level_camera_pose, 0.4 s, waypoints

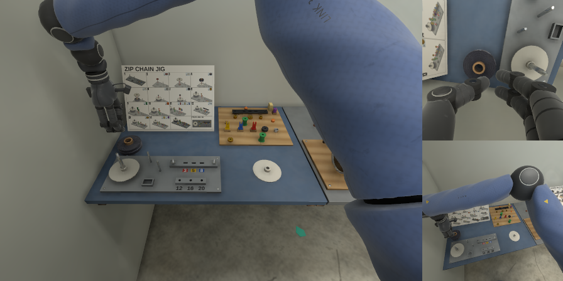R -348 438 558, -1 100 1, 8 1 -100, 9, tips 0 -16 177, 15 15 178, -15 15 178. Base. Head -5 43. Camera 595, 0 68 73, 100 0 0
R413609389499600501508501400009t500500500i500500500m500500500 B500500500 E500500

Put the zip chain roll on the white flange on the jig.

R410631400499600501508501400039t500485500i500515500m500514500 E500501
